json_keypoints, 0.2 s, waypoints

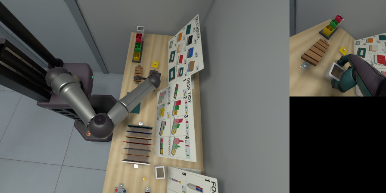R 537 133 31, 0 0 -100, 15 99 0, 44, tips 16 20 124, 24 78 125, 7 78 125, -10 40 64, -21 39 58. Base. Camera 481 -316 881, 1 36 -93, 100 1 1
{"arm": {"points": [537.1, 133.2, 151.3, 531.9, 102.1, 31.2, 541.7, 164.9, 31.3], "thumb": [15.6, 19.6, 123.8], "index": [23.6, 78.1, 125.0], "middle": [6.6, 78.2, 125.0], "ring": [-9.9, 40.2, 64.1], "little": [-21.0, 39.0, 58.1]}, "base": [0.0, 0.0, 0.000]}

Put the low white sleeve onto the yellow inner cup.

{"arm": {"points": [536.5, 134.2, 157.6, 532.3, 110.9, 37.5, 540.1, 158.2, 37.6], "thumb": [18.5, 56.5, 111.3], "index": [21.5, 58.5, 121.5], "middle": [5.5, 60.2, 119.6], "ring": [-9.9, 40.2, 61.3], "little": [-19.9, 39.0, 55.8]}, "base": [-0.1, 0.1, 0.000]}
